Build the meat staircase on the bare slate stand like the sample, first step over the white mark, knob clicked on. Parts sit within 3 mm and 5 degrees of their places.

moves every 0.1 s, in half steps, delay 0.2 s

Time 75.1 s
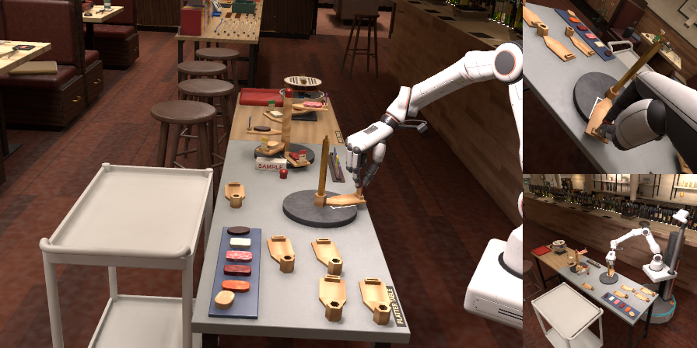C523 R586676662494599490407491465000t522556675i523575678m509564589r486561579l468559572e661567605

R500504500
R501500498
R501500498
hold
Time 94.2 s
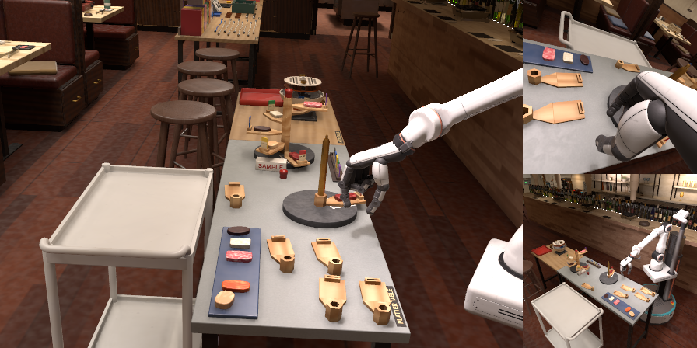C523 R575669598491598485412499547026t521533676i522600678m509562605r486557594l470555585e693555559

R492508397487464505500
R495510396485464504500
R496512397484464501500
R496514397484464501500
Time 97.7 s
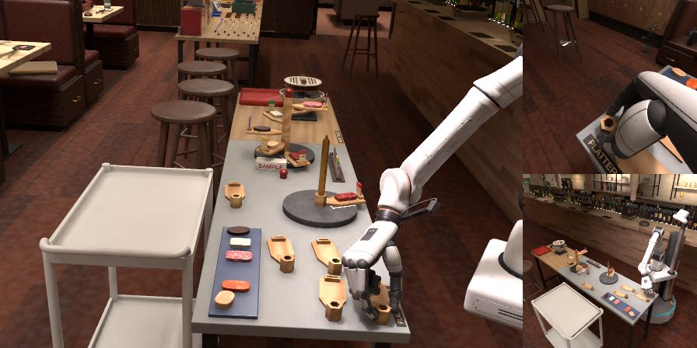C523 R578689516523588459413500451019t521538676i522595678m509561605r486557594l470555585e658558564

Rt500499500i500498499
Rt501510498i502489497m500500498r500501498l501500498
Rt502520494i503480493m500499495r500500496l501501496
Rt503528491i504474491r500500496
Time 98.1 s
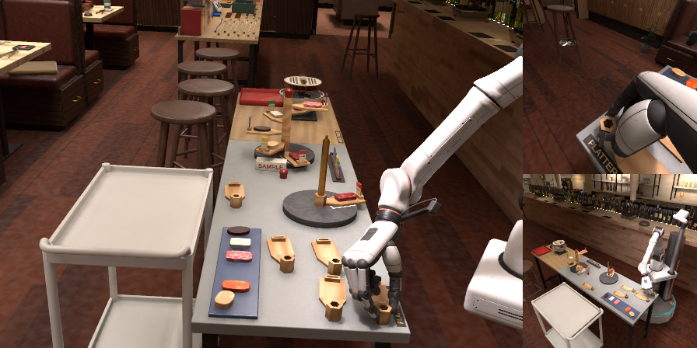C523 R578689516523588459413500451014t521540677i522591679m509561606r486557594l470555585e658558564

Ri504475491m500500495r500500496l501501496
Ri504474491m500500495r500500496l501501497
R502496501r500500496l500501497
R500478507500504500500m500500496r499501496l500500497
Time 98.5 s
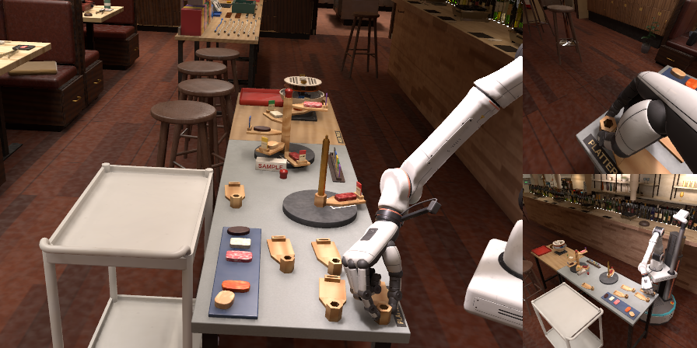C523 R578689516523588459413500451011t522542676i522589678m509561600r486557589l470556580e658558564

R500458517500508500500m500500496r499501496l500501497
R498444538500518500500
R496444558500530500500m500500496r500501496l500501497
R494446571500536500500
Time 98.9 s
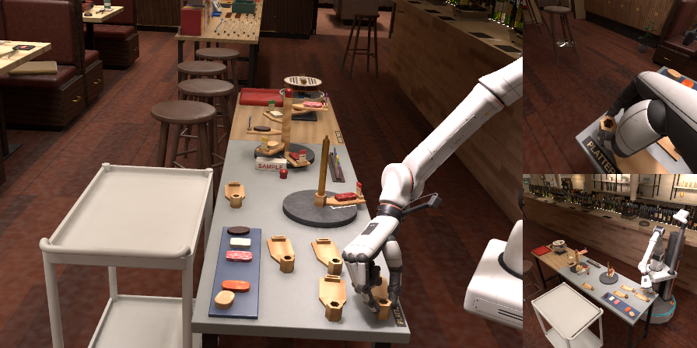C523 R577684518521588458410500455011t522542676i522589678m509561594r486557584l470558576e667556565

R494452574500536500500m500501497r500502498l500501498
R493458576503536500500
R494462574503536500500m500502498r499502499l500501499
R493460576501536498500
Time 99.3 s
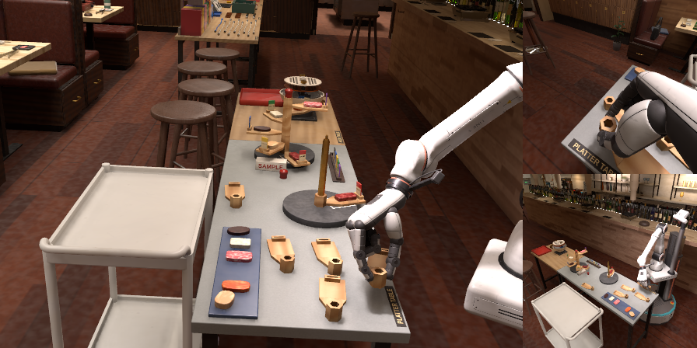C523 R575672533508588453402499481012t522542676i522589678m509562590r486559581l469559573e683554564

R495464577501536498500
R495464580503536500500
R496464583503536500500
R494464581503536500500
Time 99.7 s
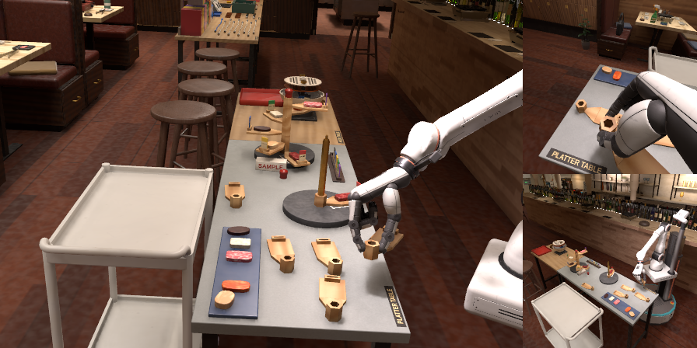C523 R573665547497588452400500505013t522542676i522589678m509564589r485560580l469560572e693555562

R494464581503536500500
R495464584503538500500
R495464584501538498500
R495464584503536500500
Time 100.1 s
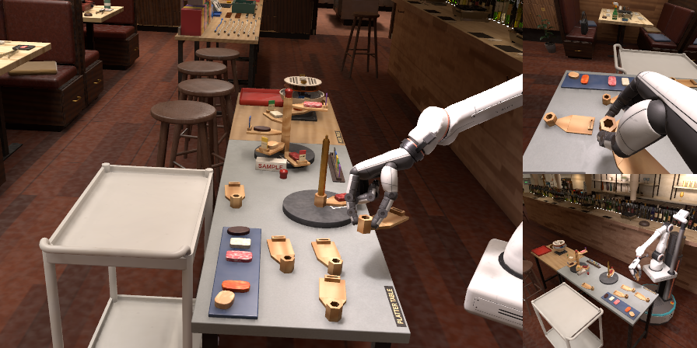C523 R571656567483588456407500536013t522542676i522589678m509564589r485560580l469560572e703557557

R496466583503536500500
R495464584503538500500
R496464583503538500500
R497466581503536500500
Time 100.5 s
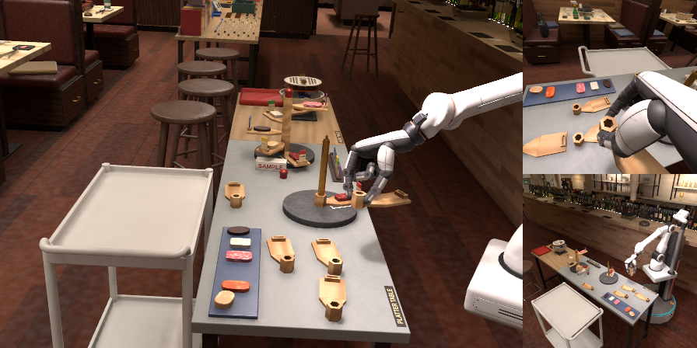C523 R570649584473588461418500558013t522542676i522589678m509564589r485560580l469560572e705558555

R495464580501536498500
R495466580501538498500
R495466580503538500500
R495466577504538498500
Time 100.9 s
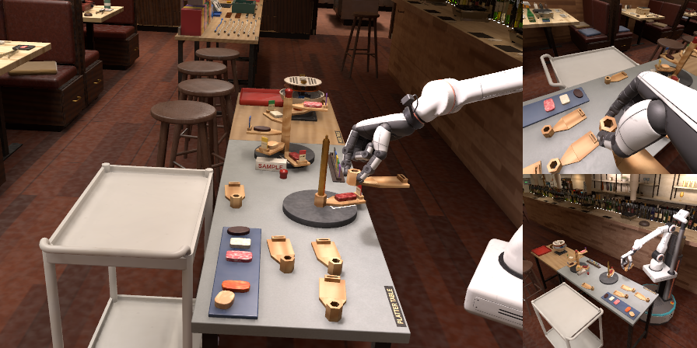C523 R568642601463588469437501578013t522542676i522589678m509564589r485560580l469560572e705558553

R495464577504538498500
R493466576503538500500
R493468573501538498500
R494468571501538498500
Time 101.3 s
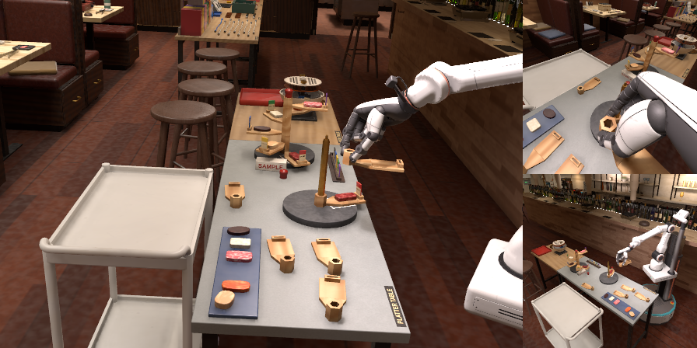C523 R567634619456588481462501592013t522542676i522589678m509564589r485560580l469560572e701557555

R493468569503538500500
R493472566503536500500
R491476562501536498500
R493484549501528498500
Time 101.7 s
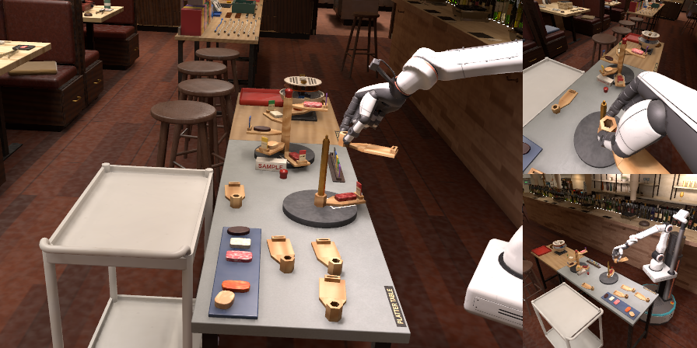C523 R565626637453588496492501600013t522542676i522589678m509564589r485560580l469560572e692555560

R495492531503518500500
R500496514503510500500
hold
R500498500
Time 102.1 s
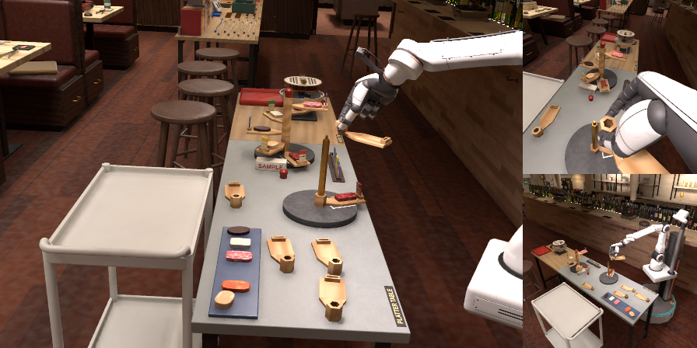C523 R564623646453588504509501600013t522542676i522589678m509564589r485560580l469560572e686554563

hold
hold
hold
hold
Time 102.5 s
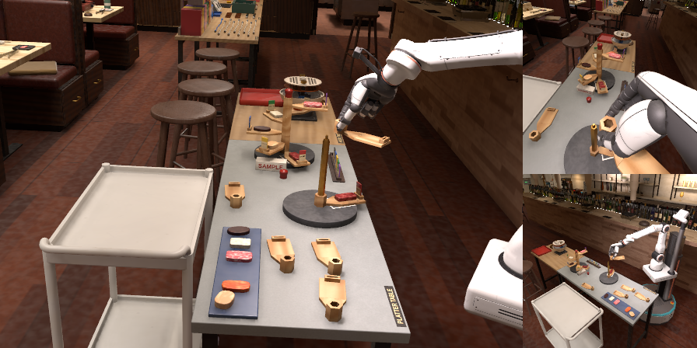C523 R564623646453588505511500599013t522542676i522589678m509564589r485560580l469560572e686554563

R501500498
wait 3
R485500507
R471500514500500497500
R464506516
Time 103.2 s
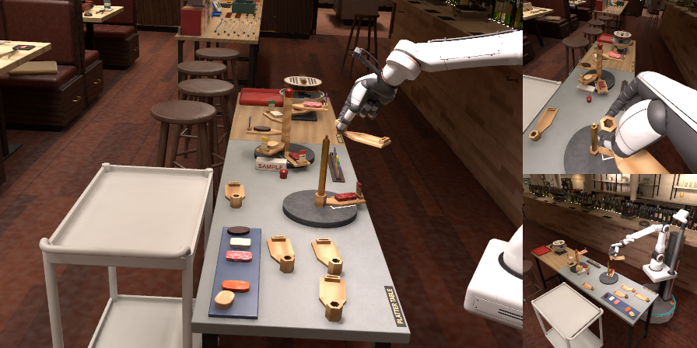C523 R564623646453588505511500599013t522542676i522589678m509564589r485560580l469560572e686554563

R467508516
R478516511500502500500
R489524505
R497530500
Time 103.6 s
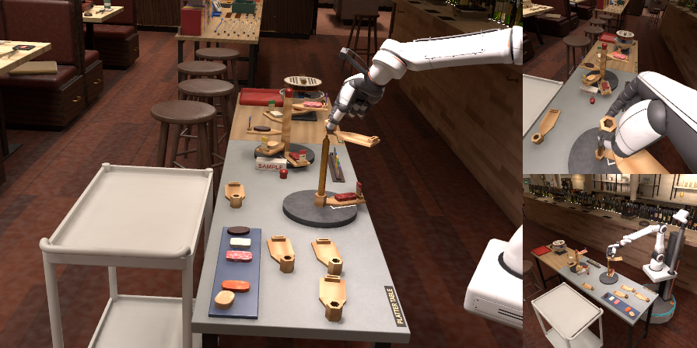C523 R556625650455589505511500599013t522542676i522589678m509564589r485560580l469560572e678554567

R501534498
R503550500
R503566500
R503580500
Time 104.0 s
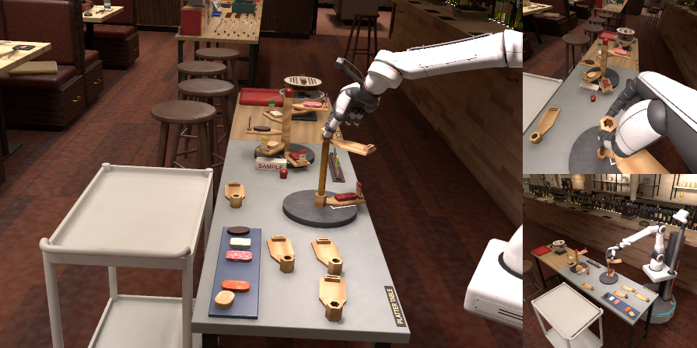C523 R555634650455589505512500599012t521542676i522589678m509564589r485560580l469560572e674555569

R503584500
R504590498
R504590498t502526492r500501499
R504590498
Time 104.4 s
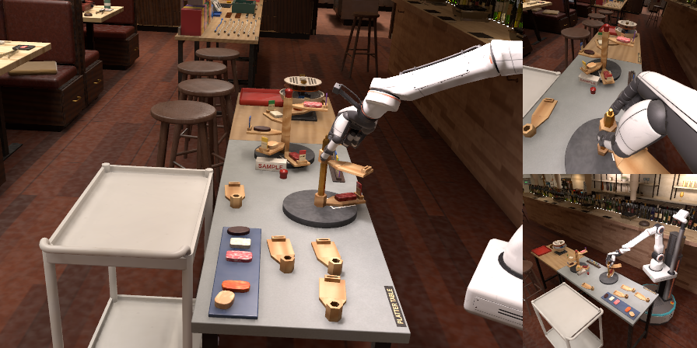C523 R555650650455589505512500599012t522542676i522589678m509564589r485560580l469560572e671555570

R504584498
R504566498
R504546498
R504524498
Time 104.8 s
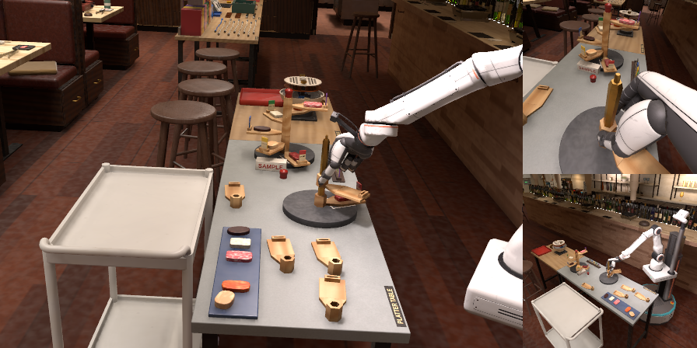C523 R555669650454589505512500599012t522542676i522589678m509564589r486561579l469560572e663557575

hold
hold
hold
R503502500
R503506500t501520494i503480494
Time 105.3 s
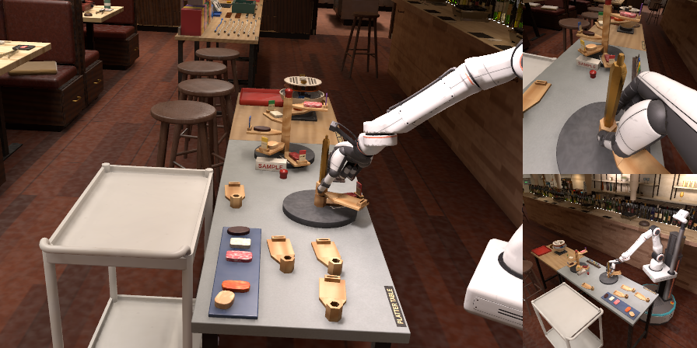C523 R555674650454589506512500599012t522542676i522589678m509564589r486561579l469560572e659558576

Rt500507498i501493498
R503502500t500499500i500501500
Rt500499500i500501500
Rt500498500i500501500
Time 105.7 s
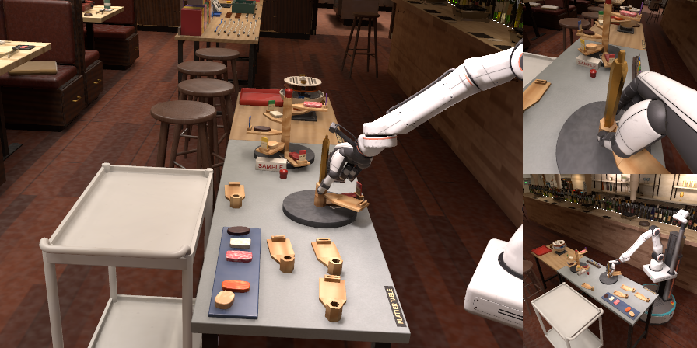C523 R555675650454589506512500599014t521541676i522590678m509564589r486561579l469560572e659558576

Rt500498500i500502500
Rt500495500i500506500m500499502r500499502l500499502
Rt500493500i500509500m500500503r500496505l500500504
Rt500495500i500506500m500498510r500497508l501498505
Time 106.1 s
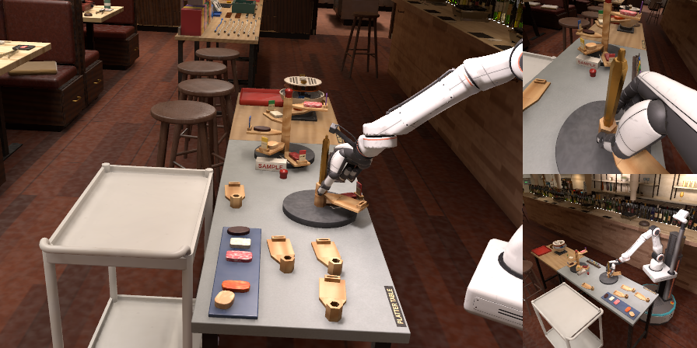C523 R555675650454589505512500599018t521539676i522593678m509564589r486561579l469560572e659559577

Rm499499513r500499505l502497508
Rm499499510r500500503l501498505
Rm500500503r500500503l500500504
R502496501m500500503l500500503
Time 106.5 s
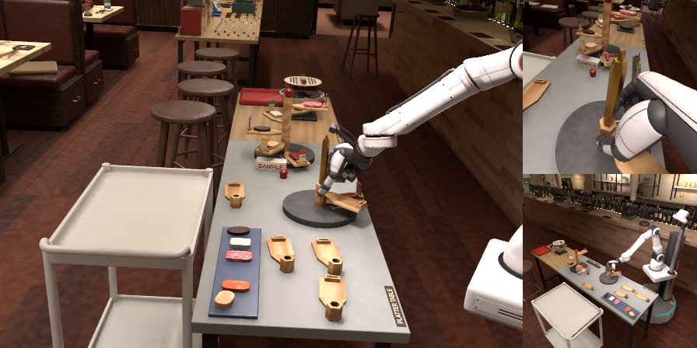C523 R555675650454589505512500599026t521533676i522600678m509561601r486558587l470557580e659559577

Rr500500503
Rr500500503
Rr500500503l501499501
Rr500500503l501499501
